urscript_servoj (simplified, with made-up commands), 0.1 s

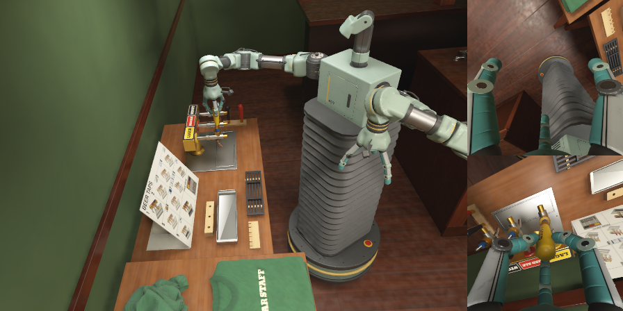R joints 85 58 -68 90 -145 138 150, 504 -396 332, 0 0 -100, 99 17 0, 24, tips 0 -20 146, 18 10 146, -17 10 146. L joints 128 71 -95 121 -117 141 -34, 334 359 450, 0 0 -100, 84 -54 0, 142, tips 0 82 147, 71 -41 147, -71 -41 147. Torso joints 427. Base. Camera 1059 855 1204, -34 -68 -65, -86 51 -8
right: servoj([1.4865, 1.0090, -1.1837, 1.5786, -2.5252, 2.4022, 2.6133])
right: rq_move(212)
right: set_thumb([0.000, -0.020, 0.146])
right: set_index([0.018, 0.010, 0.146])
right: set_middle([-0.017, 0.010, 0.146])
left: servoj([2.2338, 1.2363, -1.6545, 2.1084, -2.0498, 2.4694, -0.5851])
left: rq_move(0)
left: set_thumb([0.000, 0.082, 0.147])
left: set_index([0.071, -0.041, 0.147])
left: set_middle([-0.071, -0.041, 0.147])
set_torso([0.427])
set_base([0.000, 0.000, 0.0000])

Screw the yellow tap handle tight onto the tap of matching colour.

right: servoj([1.4851, 1.0095, -1.1818, 1.5778, -2.5250, 2.4029, 2.6181])
right: rq_move(238)
right: set_thumb([0.000, -0.008, 0.141])
right: set_index([0.001, 0.001, 0.137])
right: set_middle([-0.002, 0.001, 0.138])
set_base([0.000, 0.000, -0.0002])
